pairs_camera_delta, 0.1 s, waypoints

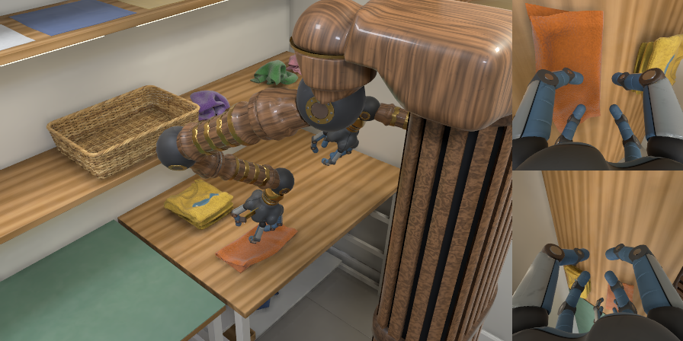R 257 -69 1842, -39 47 79, -6 84 -53, 49, tips 0 -35 179, 34 0 179, 0 34 179, -35 0 179. L -11 192 1735, -31 57 76, -95 -21 -23, 80, tips 0 49 179, 49 0 179, 0 -50 179, -50 0 179. Base. Camera 1196, -3 -83 -55

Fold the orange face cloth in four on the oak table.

R: position x=+0 y=+0 z=+0 grip=+1 thumb thumb_x=+0 thumb_y=+0 thumb_z=+0 index index_x=+0 index_y=+0 index_z=+0 middle middle_x=+0 middle_y=+0 middle_z=+0 ring ring_x=+0 ring_y=+0 ring_z=+0 | L: position x=-1 y=+11 z=+7 rotation rx=+0.0 ry=-0.2 rz=-0.3 grip=-1 thumb thumb_x=+0 thumb_y=+0 thumb_z=+0 index index_x=+0 index_y=+0 index_z=+0 middle middle_x=+0 middle_y=+0 middle_z=+0 ring ring_x=+0 ring_y=+0 ring_z=+0
